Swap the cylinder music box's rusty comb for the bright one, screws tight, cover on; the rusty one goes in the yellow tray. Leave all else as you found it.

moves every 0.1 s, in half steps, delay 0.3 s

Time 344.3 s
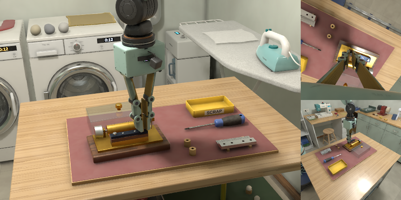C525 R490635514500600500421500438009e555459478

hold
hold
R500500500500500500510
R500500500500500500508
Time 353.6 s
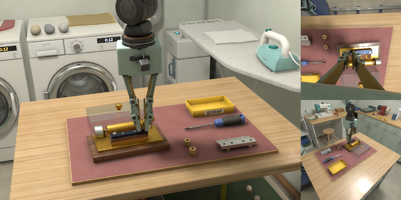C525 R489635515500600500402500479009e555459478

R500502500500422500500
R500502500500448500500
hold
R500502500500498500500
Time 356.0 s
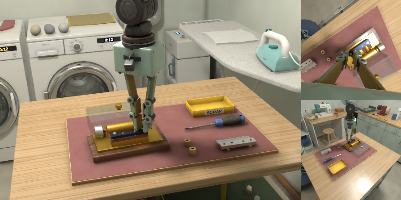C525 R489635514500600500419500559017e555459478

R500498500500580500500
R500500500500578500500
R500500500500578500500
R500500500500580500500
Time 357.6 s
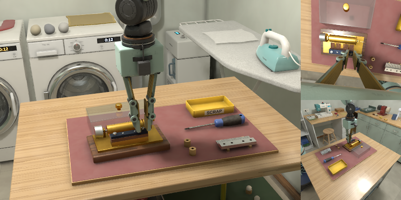C525 R490635515500600500600500503017e554459478

R500500500500580500500
R500500500502580500500
R500502500500580500500
R500500500500580502500
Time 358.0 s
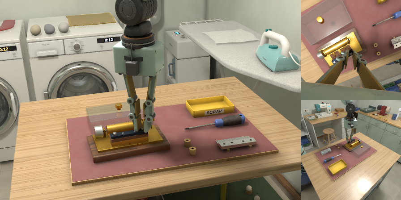C525 R489635515500600500588500452017e555459478

R500500502500580502500
R500500500500580500500
R500500500500578500500
R500500500500578500500
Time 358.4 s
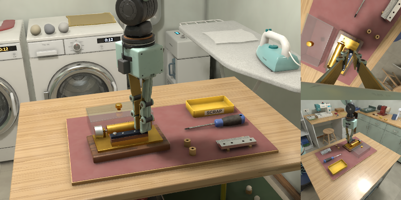C525 R490635515500600500538500408017e555459478

R500498500500576500500
R498500500500570500500
R500502500500550500483
R500500500500522500500
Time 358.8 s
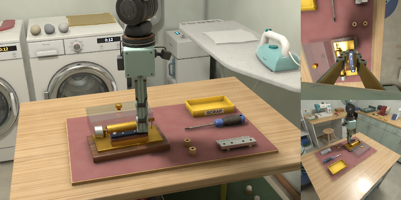C525 R489635515500600500488500401017e555459478

R500500500
hold
hold
hold
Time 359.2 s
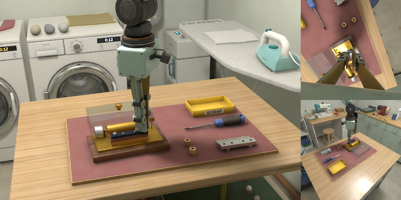C525 R489635515500600500466500406010e555459478

R500500500500482500500
R500500500500450500500
R500500500500426500500
R500500500500420500500
R500500500500420500500
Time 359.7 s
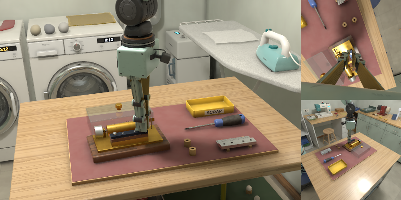C525 R489635515500600500476500403009e555459478

R500500500500420500500
R500500500500420500500
R500498500500420500500
R500500500500420500500
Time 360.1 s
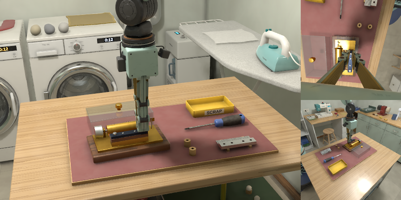C525 R489635515500600500535500406009e555459478

R500500500500418500500
R500500500500418500500
R500500500500420500500
R500500500500420500500
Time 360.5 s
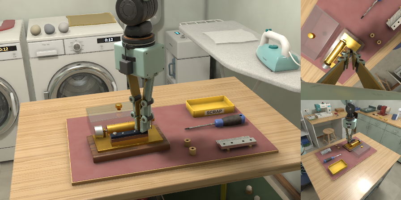C525 R489635515500600500586500450009e555459478

R500500500500420500500
R500498500500420500500
R500498500502420500500
R500500500502420500500
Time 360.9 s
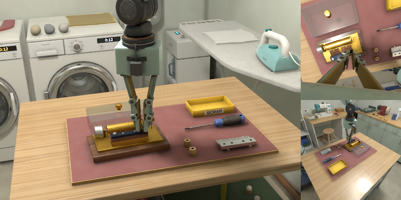C525 R489635515500600500600500501009e555459478

R500500500500418500500
R500500500500418498500
R500500500500420498500
R500498500502420500500
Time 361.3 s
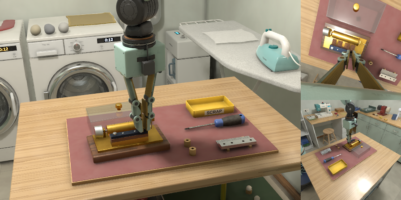C525 R490635514499600501582500558009e555459478

R500498500500420500500
R500500500500420500500
R500500500500420498500
R500500500500420500500
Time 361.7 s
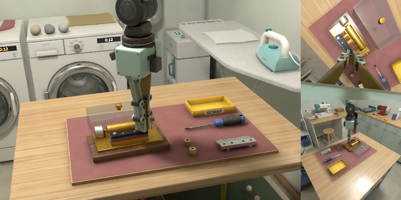C525 R490635515500600500534500594009e555459478

R500498500500420500500
R500498500500418500500
R500498500500418498500
R500498500500420500500
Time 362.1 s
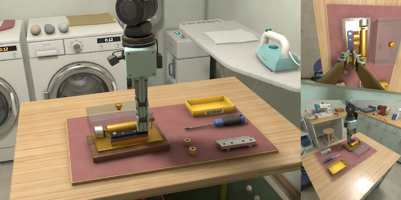C525 R490635515500600500475500597009e555459478

R500498500500420500500
R500498500500420500500
R500500500500420500500
R500498500500420500500
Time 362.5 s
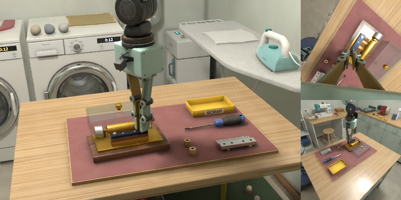C525 R490635515500600500424500564009e555459478

R500498500500420500500
R500498500500420500500
R500500500500420500500
R500502500500420500500
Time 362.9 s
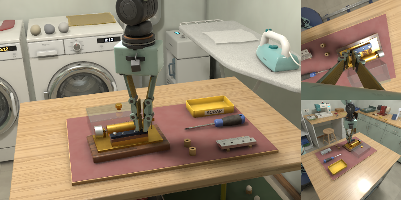C525 R489635515500600500400500509009e555459478

R500500500500418500500
R500500500500418500500
R500498500500434500500
R500498500500466500500
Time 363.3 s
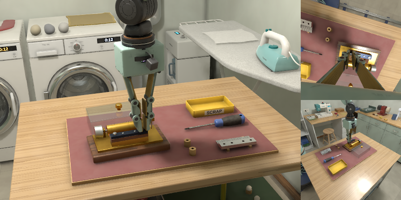C525 R489635515500600500417500444009e555459478

R500496500
R500496500
R500496500
hold
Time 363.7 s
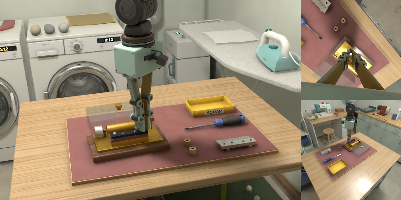C525 R489635515500600500438500422009e555459478

hold
hold
R500486500
R500468500
